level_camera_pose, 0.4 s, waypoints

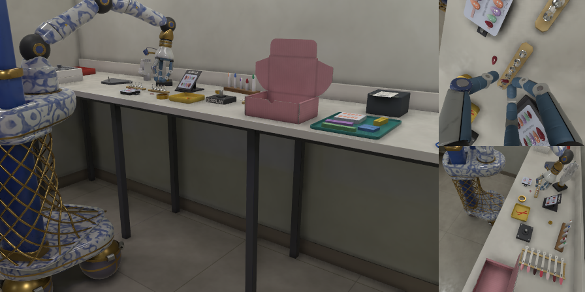R -276 292 1975, -14 97 -20, 58 24 78, 18, tips 0 -34 147, 7 4 147, -7 4 147. Base. Camera 1153, 0 30 95, 100 1 0
R431573744486597480558524578018t500500500i500500500m500500500 B500500500

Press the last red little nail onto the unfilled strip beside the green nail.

R433574743489596475538527589018i499500500
